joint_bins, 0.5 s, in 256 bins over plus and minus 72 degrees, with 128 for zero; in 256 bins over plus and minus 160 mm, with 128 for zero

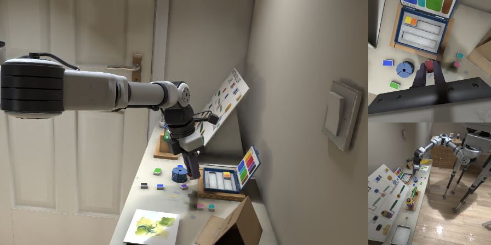R joints 92 103 -96 112 -94 65 35, 676 -301 61, 30 -12 -95, -23 -97 5, 18. Torso joints 577. Base. Camera 95 -898 464, 63 71 -31, 76 -64 9

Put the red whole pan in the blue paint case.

114 117 132 94 147 131 36 0 128 128 128 128
